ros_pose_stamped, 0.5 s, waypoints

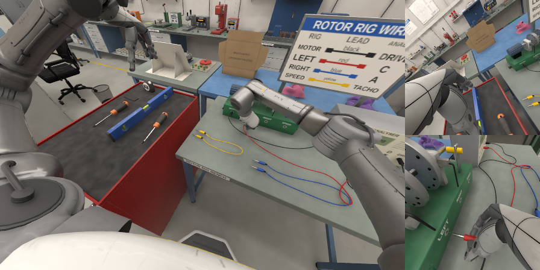R 741 -56 44, 52 22 -83, -21 -90 -37, 2, tips 18 38 122, 20 62 123, 7 49 67, -11 46 60. L 569 363 389, 0 0 -100, -100 0 0, 104, tips 9 10 133, 25 -112 135, 6 -113 135, -11 -113 131. Base. Camera 132 24 565, 65 19 -74, 28 -96 0
right_pose: {position: {x: 0.7414, y: -0.0563, z: 0.0435}, orientation: {x: -0.943, y: 0.155, z: -0.250, w: 0.157}}
right_gripper: {position: 0.0016}
right_thumb: {thumb_x: 0.0175, thumb_y: 0.0375, thumb_z: 0.1219}
right_index: {index_x: 0.0197, index_y: 0.0617, index_z: 0.1231}
right_middle: {middle_x: 0.0070, middle_y: 0.0490, middle_z: 0.0670}
right_ring: {ring_x: -0.0107, ring_y: 0.0464, ring_z: 0.0599}
left_pose: {position: {x: 0.5690, y: 0.3627, z: 0.3885}, orientation: {x: 0.707, y: -0.707, z: 0.000, w: 0.002}}
left_gripper: {position: 0.1037}
left_thumb: {thumb_x: 0.0088, thumb_y: 0.0099, thumb_z: 0.1331}
left_index: {index_x: 0.0249, index_y: -0.1125, index_z: 0.1348}
left_middle: {middle_x: 0.0065, middle_y: -0.1126, middle_z: 0.1353}
left_ring: {ring_x: -0.0114, ring_y: -0.1133, ring_z: 0.1313}
base: {forward: 0.0000, left: 0.0000, turn_left: 0.000}

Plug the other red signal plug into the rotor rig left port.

right_pose: {position: {x: 0.7590, y: -0.0595, z: 0.0415}, orientation: {x: -0.943, y: 0.163, z: -0.247, w: 0.152}}
right_gripper: {position: 0.0004}
right_thumb: {thumb_x: 0.0156, thumb_y: 0.0466, thumb_z: 0.1189}
right_index: {index_x: 0.0210, index_y: 0.0525, index_z: 0.1187}
right_middle: {middle_x: 0.0070, middle_y: 0.0490, middle_z: 0.0679}
right_ring: {ring_x: -0.0106, ring_y: 0.0455, ring_z: 0.0605}
left_pose: {position: {x: 0.5696, y: 0.3620, z: 0.3882}, orientation: {x: 0.707, y: -0.707, z: -0.002, w: 0.000}}
